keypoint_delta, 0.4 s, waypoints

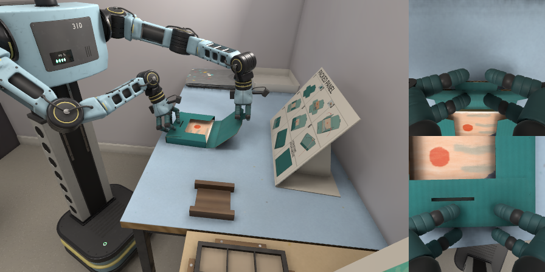R -112 512 814, 41 91 -9, -20 0 -98, 38, tips 18 -27 111, 19 27 112, -19 27 111, -19 -27 112. L 164 449 790, 12 99 -2, -19 0 -98, 17, tips 19 17 109, 19 -16 109, -19 -16 109, -19 16 109. Base. Camera 532, 1 56 83, 100 -3 0

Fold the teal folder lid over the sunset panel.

R501504500498501504496501496t500497502i500503502m500500500r500499500 L456512509577476481579475490t500500500i500499501m500498501r500501501 B500500500
